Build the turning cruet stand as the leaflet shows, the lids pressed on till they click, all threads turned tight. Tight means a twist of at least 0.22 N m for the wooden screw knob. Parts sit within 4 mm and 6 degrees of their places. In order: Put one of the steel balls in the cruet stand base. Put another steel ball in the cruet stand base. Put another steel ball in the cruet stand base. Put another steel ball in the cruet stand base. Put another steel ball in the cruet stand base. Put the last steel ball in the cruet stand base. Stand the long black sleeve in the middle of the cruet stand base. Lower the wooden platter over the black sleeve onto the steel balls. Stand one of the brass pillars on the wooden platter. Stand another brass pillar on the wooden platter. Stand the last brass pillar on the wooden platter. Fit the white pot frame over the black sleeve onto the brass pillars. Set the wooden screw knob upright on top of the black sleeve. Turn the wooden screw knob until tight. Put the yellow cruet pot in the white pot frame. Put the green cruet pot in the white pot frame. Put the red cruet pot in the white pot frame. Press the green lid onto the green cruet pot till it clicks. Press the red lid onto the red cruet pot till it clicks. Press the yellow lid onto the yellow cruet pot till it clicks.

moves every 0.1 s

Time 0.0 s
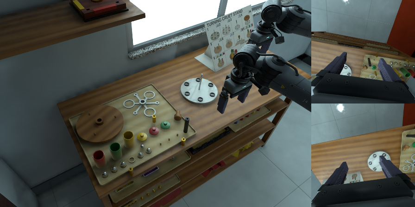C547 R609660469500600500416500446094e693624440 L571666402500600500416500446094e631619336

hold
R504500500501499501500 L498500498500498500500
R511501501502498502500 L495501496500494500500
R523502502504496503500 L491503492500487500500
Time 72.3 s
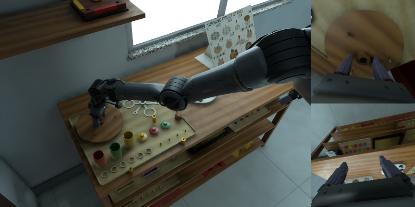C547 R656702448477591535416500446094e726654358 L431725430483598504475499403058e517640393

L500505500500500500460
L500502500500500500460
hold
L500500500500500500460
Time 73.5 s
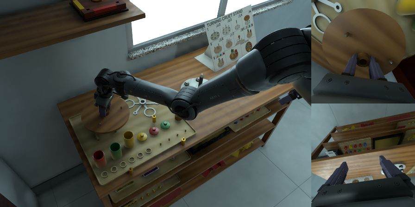C547 R656702448477591535416500446094e726654358 L441712435483598505471499404037e528650390

L553478526500506500500
L555482527500505500500
L556486527500505500500
L556489527500506500500
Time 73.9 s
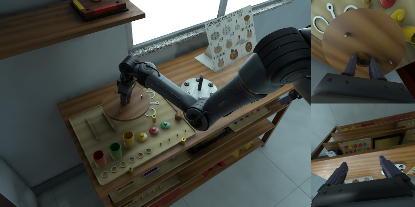C547 R656702448477591535416500446094e726654358 L466705447483598506463499407037e541659385

L556490528500506499500
L556490528500506499500
L556490528500505500500
L557490527500505500500
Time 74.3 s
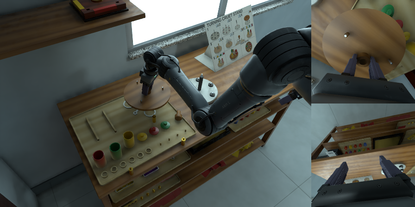C547 R656702448477591535416500446094e726654358 L491701459484598507456499410037e548662382

L557490527500506499500
L556490528501506499500
L556489528501506500500
L556489528500506500500
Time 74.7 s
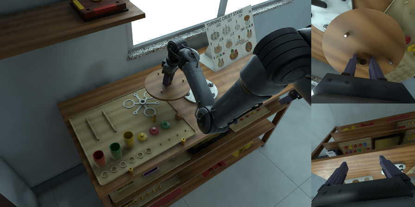C547 R656702448477591535416500446094e726654359 L517696471485598509448500415037e550663383

L556491528500506500500
L557493528500505500500
L557496528500505500500
L556498528500506499500
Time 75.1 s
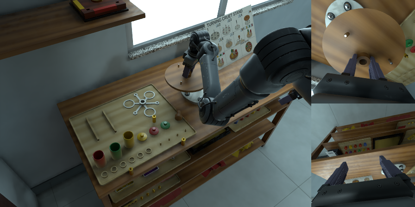C547 R656702448477591535416500446094e726654359 L542694483486598510441499419037e553661390

L552498525500506499500
L544499521501504500500
L530501515501503500500
L517501509
